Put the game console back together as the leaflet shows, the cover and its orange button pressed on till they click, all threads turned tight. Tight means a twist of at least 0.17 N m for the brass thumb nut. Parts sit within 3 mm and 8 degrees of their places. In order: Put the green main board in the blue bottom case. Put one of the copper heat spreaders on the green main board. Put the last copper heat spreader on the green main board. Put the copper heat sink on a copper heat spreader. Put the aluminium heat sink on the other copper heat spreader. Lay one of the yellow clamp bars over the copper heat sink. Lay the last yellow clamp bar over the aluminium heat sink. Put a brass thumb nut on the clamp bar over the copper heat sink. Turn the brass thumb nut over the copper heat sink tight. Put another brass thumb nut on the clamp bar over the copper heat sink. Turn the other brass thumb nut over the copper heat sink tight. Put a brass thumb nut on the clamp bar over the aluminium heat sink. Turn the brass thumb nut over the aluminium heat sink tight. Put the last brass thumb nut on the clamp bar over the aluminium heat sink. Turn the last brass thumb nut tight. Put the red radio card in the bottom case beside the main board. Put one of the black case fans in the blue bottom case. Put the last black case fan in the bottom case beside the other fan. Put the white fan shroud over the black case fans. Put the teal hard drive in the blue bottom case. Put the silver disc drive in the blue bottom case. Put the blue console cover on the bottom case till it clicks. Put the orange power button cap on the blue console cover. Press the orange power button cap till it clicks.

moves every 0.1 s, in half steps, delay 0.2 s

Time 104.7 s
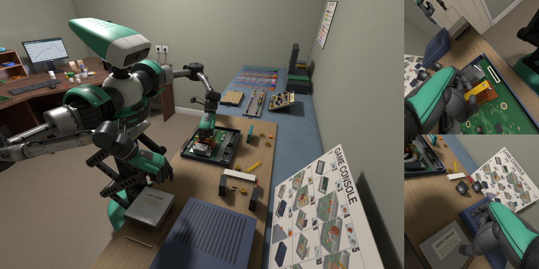C534 R462620366500600500600500509051t515502624i515592625m506543574r490540566l478539559e354584354 L500647461501600501533499594004t518467606i519440607m506455564r490458558l479459552e489590562

L500504500
hold
hold
hold
hold
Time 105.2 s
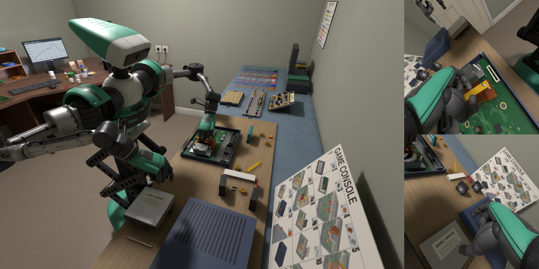C534 R462620366500600500600500509051t515502624i515592625m506543574r490540566l478539559e355584354 L500648461501600501533499594004t518467606i519440607m506455564r490458558l479459552e489591562

hold
hold
hold
hold
L500500500500498500500i500503499
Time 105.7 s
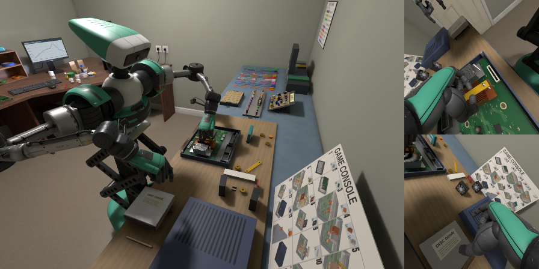C534 R462620366500600500600500509051t515502624i515592625m506543574r490540566l478539559e355584354 L500648461501600501533499594004t518467606i519440607m506455564r490458558l479459552e489591562

Lt500499500i500501500
Lt500501500i500499500
L499498502t500502500
L499492502500502500500t500503501i500498500
L501484498500500500500t500501500i500499500
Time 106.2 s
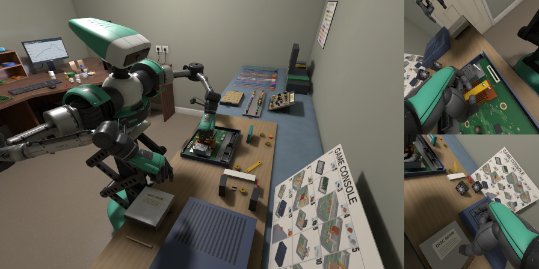C534 R462620366500600500600500509051t515502624i515592625m506543574r490540566l478539559e355584354 L500648461501600501533499595005t518467606i518440608m506455564r490458558l479459552e489590562

L511476490500494500500t500502500i500497500m500501502r500500502l500500502
L523472481500488500500t500504500i499494500m500501505r500502503l500502503
L541474471500480500500i499495500m500500506r501503504l501503503e516484477
L555482458500472500500m500500506r500502503l501502503e522484462
L568490447500464500500m500500505r500500502e525488454
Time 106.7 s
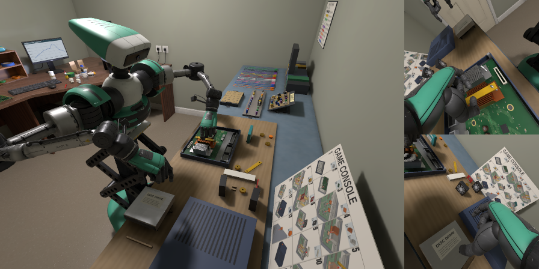C534 R462620366500600500600500509051t515502624i515592625m506543574r490540566l478539559e355584354 L503643458501600501527499596012t518472606i518434608m506457568r490460560l478461555e490589561

L577494441498458499500r500500502l500500502e525490450
L582498439498452499500r500500502e526490441
L583500438498448499500l500500501e523488437
L584498436498446499500r500499501l500499501
L584500436499446497500r500499501
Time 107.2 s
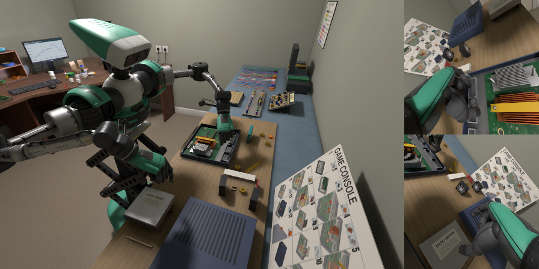C534 R462620366500600500600500509051t515502624i515592625m506543574r490540566l478539559e355584354 L522641444499600501491499600014t518473607i517433608m506457574r490461564l479462558e496586549

L584500436499448497500r500499501l500499501
L583504435499452497500r500500501
L578514439499458497500r500500501e506500411
L571526447498466496500e501506415
L554540460498478496500
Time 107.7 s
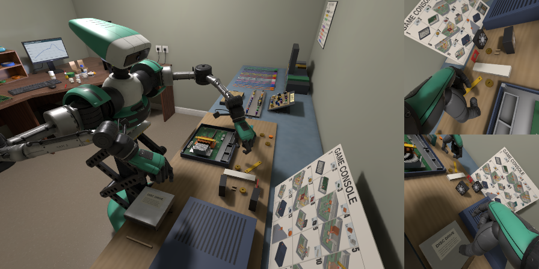C534 R462620366500600500600500509051t515502624i515592625m506543574r490540566l478539559e355584354 L544642427499600501448498586014t518474607i517433608m506456574r490460566l478461559e501584528

L537550473499488497500
L520550486
L509542496
L502526501
hold
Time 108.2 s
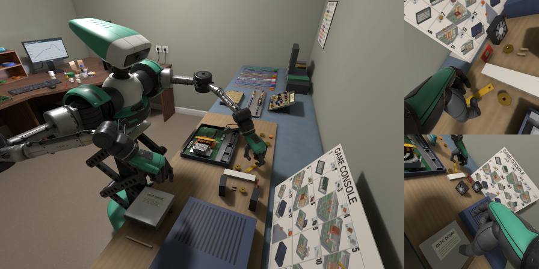C534 R462620366500600500600500509051t515502624i515592625m506543574r490540566l478539559e355584354 L555653419500600501437499578014t518474607i517433608m506456574r490460566l478461559e500589512

hold
hold
L498502499
L498506496498498499500
L498508496
L498510499
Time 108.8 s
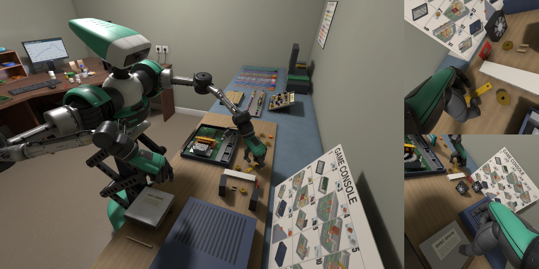C534 R462620366500600500600500509051t515502624i515592625m506543574r490540566l478539559e355584354 L555655419500600500437500577014t518474607i517433608m506456574r490460566l478461559e500591511

L500510500
L500512500
L500510500
L499508502
L499506502
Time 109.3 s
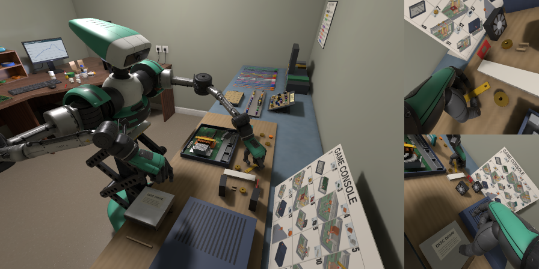C534 R462620366500600500600500509051t515502624i515592625m506543574r490540566l478539559e355584354 L554658419501600500436501577014t518474607i517433608m506456574r490460566l478461559e500592511

L500506500
L500506500
L500506500
L500506500
L500500500
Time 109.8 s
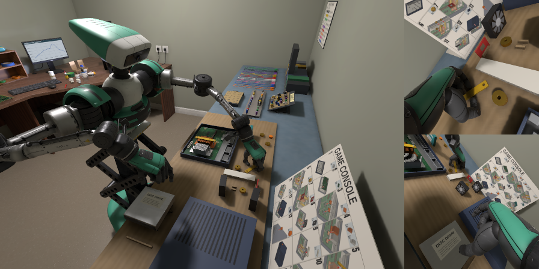C534 R462620366500600500600500509051t515502624i515592625m506543574r490540566l478539559e355584354 L554660419500600500436500577014t518474607i517433608m506456574r490460566l478461559e500593511

Lt499500500
hold
hold
hold
Li499499501
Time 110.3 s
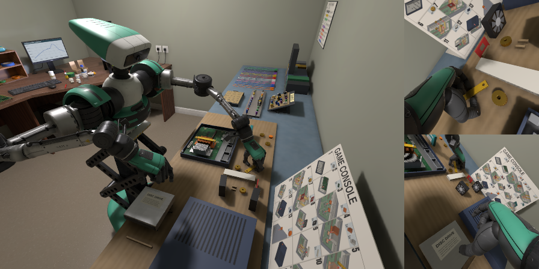C534 R462620366500600500600500509051t515502624i515592625m506543574r490540566l478539559e355584354 L554660419501600500436501577014t517473606i517433607m506456574r490460566l478461559e500594510

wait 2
L502502501501500503500t501499500i500501500
Lt501495500i501505500
hold
Li500505500
Lt500498500i500505500
hold
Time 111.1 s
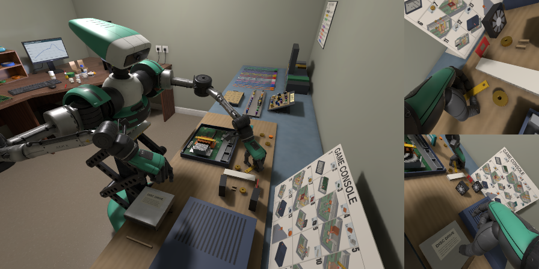C534 R462620366500600500600500509051t515502624i515592625m506543574r490540566l478539559e355584354 L555660419499600500436500577008t518469606i518437607m506456574r490460566l478461559e499594510

Lt500498500i501504501
Lt500497500i500499500
L500504500500502500500t500501499i500501499
Lt500499498i500503498m500500498r500499498l501500498
L500502500m500500497r500500497
Lt500498499m500500497r500500497l501500497
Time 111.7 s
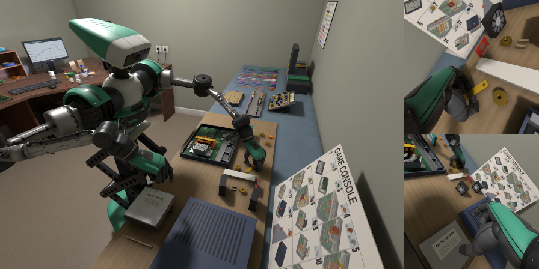C534 R462620366500600500600500509051t515502624i515592625m506543574r490540566l478539559e355584354 L555661419500600500437500577005t518468606i518439607m506456574r490460566l478461559e499594510

L499500502t500498499i500504499m500500497r500500497
Lm500500497r500500497l500500498
Lt500498499i501504499m500500497r500500497l500500498
Lm500500497r500500497l500500498
L500498500
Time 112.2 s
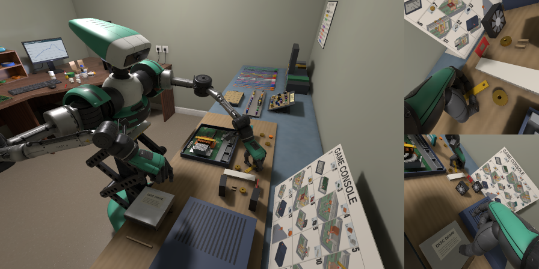C534 R462620366500600500600500509051t515502624i515592625m506543574r490540566l478539559e355584354 L555660419499600500437500577004t518467606i518440607m506456569r490460561l479461555e499594510

L500494500m500499497r500499498l500499498
L500488500
L500482500
L498470499500504500500i500504498r499499499l500499500
L497456501500510500500
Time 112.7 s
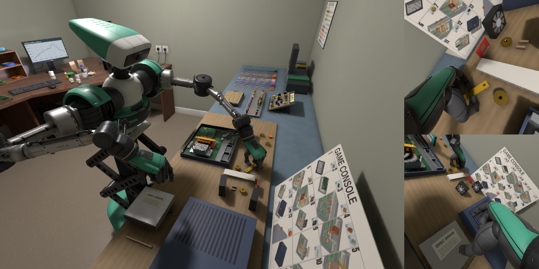C534 R462620366500600500600500509051t515502624i515592625m506543574r490540566l478539559e355584354 L555660419499600500437500577004t518467606i519440608m506455565r491459558l479460553e499594510

L491442504500518500500
L482430508500524500500
L462428517500534500500
L439436529500542500500e505474559
L419456536502548501500
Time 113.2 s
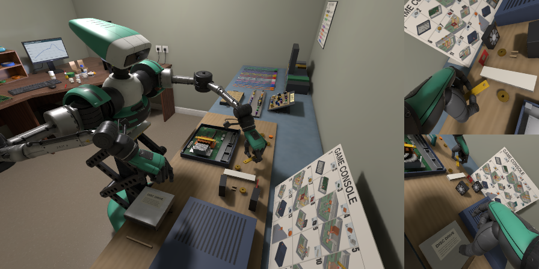C534 R462620366500600500600500509051t515502624i515592625m506543574r490540566l478539559e355584354 L553647419500600500446500584004t518467606i518440608m506455564r490458557l478459552e500589514

L407476540502552501500
L400492543501552503500
L399498545501552503500e492510560
L400500543501552503500e491508555
L400500543502550501500e490508548
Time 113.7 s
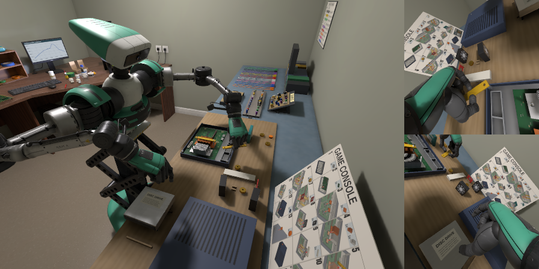C534 R462620366500600500600500509051t515502624i515592625m506543574r490540566l478539559e355584354 L529637430500600500490500600004t518467606i518440608m506455564r490458557l478459552e500587531

L401504542502544501500e490510541
L405504539501538503500e488508540
L416508536501526503500e489506535
L428512532501514503500e489504535
L446520524501506503500
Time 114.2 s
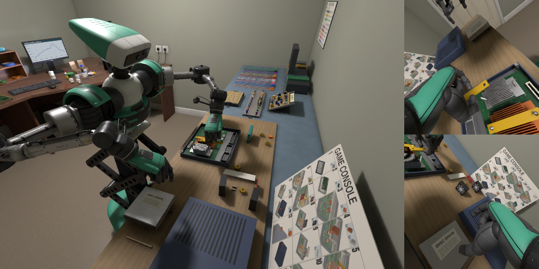C534 R462620366500600500600500509051t515502624i515592625m506543574r490540566l478539559e355584354 L504637440501600500529500596004t518467606i518440608m506455564r490458557l478459552e498589544

L463526515
L482520508
L492510502
hold
hold
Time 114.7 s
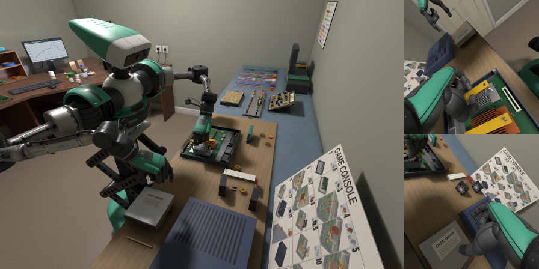C534 R462620366500600500600500509051t515502624i515592625m506543574r490540566l478539559e355584354 L494642445500600500533500594004t518467606i518440608m506455564r490458557l478459552e495591550

hold
L501500503502502497500
L502504504505502496500
L502508504505502496500
L501510503
L499510502
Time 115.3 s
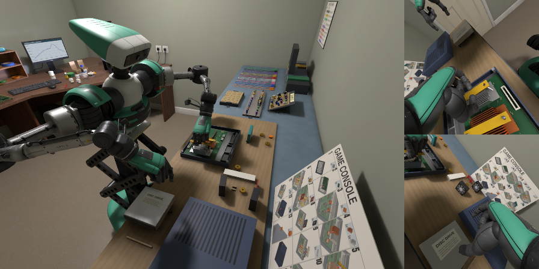C534 R462620366500600500600500509051t515502624i515592625m506543574r490540566l478539559e355584354 L494643445502600502534498594004t518467606i518440608m506455564r490458557l478459552e496591549

L500508500
L500506500
L500506500
L500508500
L500508500
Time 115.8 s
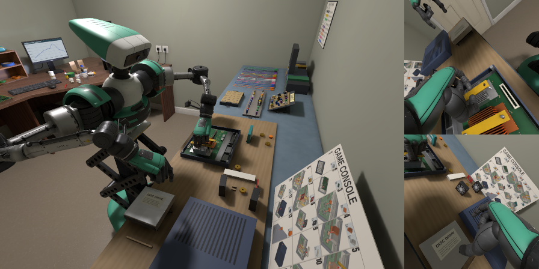C534 R462620366500600500600500509051t515502624i515592625m506543574r490540566l478539559e355584354 L495645446502600503534497594004t518467606i518440608m506455564r490458557l478459552e496591549

L497508501
L499508502
L500506500
L500498500
L500496500
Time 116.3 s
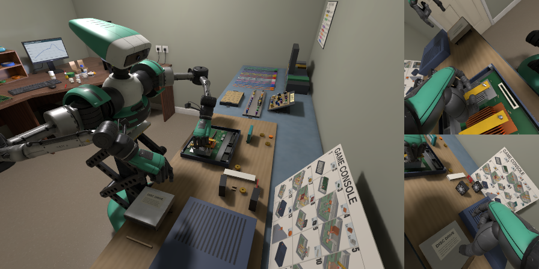C534 R462620366500600500600500509051t515502624i515592625m506543574r490540566l478539559e355584354 L494648446502600503534497594004t518467606i518440608m506455564r490458557l478459552e495592549

hold
hold
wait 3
Rt500499500i500501500m500500502
Rt500496500i502505500m499502515
Rt500491500i506509500m498515536
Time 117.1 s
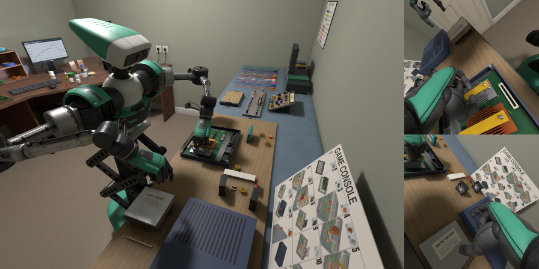C534 R462620366500600500600500509051t515502624i515592625m506543574r490540566l478539559e355584354 L494647446502600503534497594004t518467606i518440608m506455564r490458557l478459552e496592549

Rt501488499i506508500m499547546
Rt501491499i506508499m501558532
Rm502540513
Rm502521500
hold
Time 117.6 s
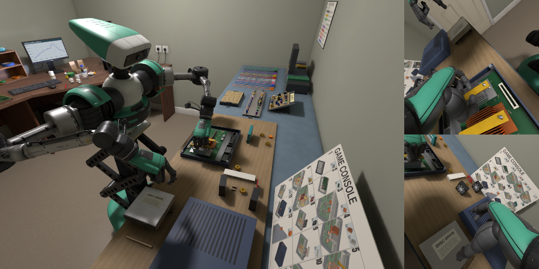C534 R462620366500600500600500509095t515489623i523604625m505594626r490540566l478539559e355584354 L494647446502600503534497594004t518467606i518440608m506455564r490458557l478459552e496592549

hold
hold
R502500501t499503501i500499500m500499500 Lt500499500r500499500
R516502505500506500500t499510501i500493501m500494500 L500500500498498499500i501502499
R532504509500514500500t500515501i500489500m500488500 Lt500500499i500499500r500501500
R548506512500524500500t500512500m500488500 L499498502t500501499r500501500
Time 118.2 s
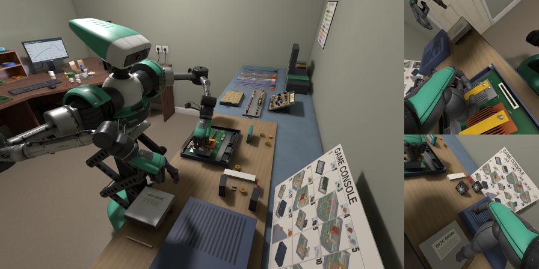C534 R462620366500600500600500509096t516488623i524605625m507606625r490540566l478539559e355584354 L494647446502600503534497594004t518467606i518440608m506455564r490458557l478459552e496592549

R561510515500532500500t500510500i500496498m500488500 L500496500500502500500t500502500i499498500
R575512519500544500500t500512500i500494499m500488500 L500490500t500506501i499494500m500501504r500500502l500501502
R586514523498556499500t500514500i500488500m500488500 L500484500502500501500i499494500m500500506r500500504l500501504
R596514526498566499500t500512500i500487500m500488500 L501468505500492500500m500500506r500501503
R599514526498572499500i500488500m500489500 L503456511500486500500m500500505r500500502l500500503
